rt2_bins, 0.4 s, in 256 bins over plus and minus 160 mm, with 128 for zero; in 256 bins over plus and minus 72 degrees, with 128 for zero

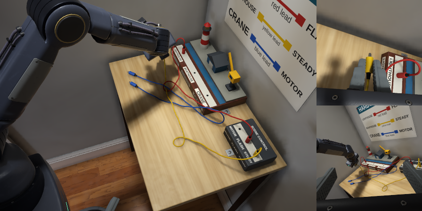R 366 -107 1136, 66 75 -7, 69 -64 -34, 110. L 599 503 893, 24 63 -74, 93 6 35, 12. Camera 363 -184 1545, 18 55 -81, 94 -34 -2

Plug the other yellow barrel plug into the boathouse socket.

0 128 128 128 128 128 128 0 144 105 148 93 93 156 254
